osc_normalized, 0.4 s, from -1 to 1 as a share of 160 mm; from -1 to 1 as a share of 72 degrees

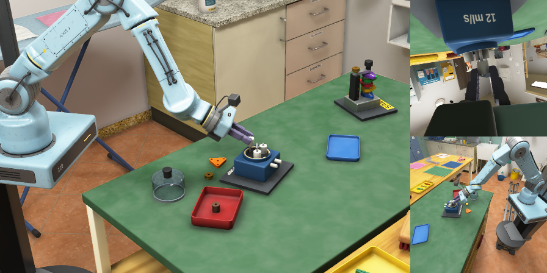R 720 -12 110, 86 6 -51, -8 100 0, 18. Base. Camera 1046 -1432 920, -26 84 -48, 96 27 -5

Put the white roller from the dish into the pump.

[-0.001, -0.002, -0.033, 0.000, 0.000, 0.000, 1.00, 0.000, 0.000, 0.000]
